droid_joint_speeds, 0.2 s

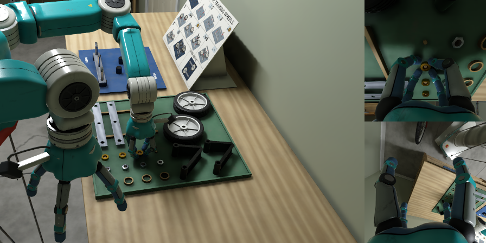R joints 134 57 -115 90 -46 83 130, 460 -211 1175, -1 0 -100, -7 100 0, 126, tips 0 -73 123, 72 0 123, 0 72 123, -72 0 123. L joints 78 60 -87 106 -93 71 44, 441 247 872, 0 0 -100, 95 -32 0, 22, tips 0 17 123, 19 0 123, 0 -19 123, -19 0 123. Torso joints 443. Base. Camera 666 -617 1677, -10 79 -61, 98 19 9

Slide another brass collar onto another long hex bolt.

[0.00, 0.00, 0.00, 0.00, 0.00, 0.00, 0.00, 0.00, 0.000, 0.000, 0.000, 0.000, 0.000, 0.000, 0.000, 0.000, 0.000, 0.000, 0.000, 0.000, 0.00, 0.00, 0.00, 0.00, 0.00, 0.00, 0.00, 0.97, 0.000, -0.022, 0.000, -0.020, 0.000, 0.000, 0.000, 0.021, 0.000, 0.018, 0.000, 0.000, 0.000, 0.000, 0.000, 0.00]
